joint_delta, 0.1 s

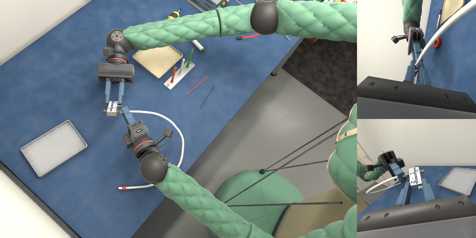R joints 54 7 -71 55 136 -76 86, 781 219 135, -53 84 -16, 85 52 -7, 29. L joints -6 8 5 114 61 -40 42, 724 234 151, 86 -49 -13, -12 4 -99, 10. Torso joints 844. Camera 457 593 1112, 11 -41 -90, -83 -54 14

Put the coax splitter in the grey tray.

R500502498504494508498471 L500500500500505504495510
